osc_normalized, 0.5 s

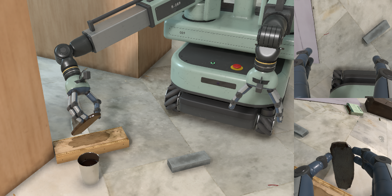R 695 -321 215, 42 67 -61, 91 -29 31, 43, tips 0 -32 145, 12 27 146, -12 30 146. L 494 175 261, 0 0 -100, 0 -100 0, 126, tips 0 75 145, 12 -74 147, -12 -74 147. Camera 1444 253 830, -78 -38 -51, -44 90 0

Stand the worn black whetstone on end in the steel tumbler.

[0.225, 0.110, 0.073, 0.433, -0.061, -0.378, 0.55, 0.000, 0.000, 0.000, 0.000, 0.000, 0.000, 0.000, 0.000, 0.000, 0.000, 0.000, 0.000, 0.000, 0.000, 0.000, -1.00, 0.000, 0.000, 0.000, 0.000, 0.000, 0.000, 0.000, 0.000, 0.000]
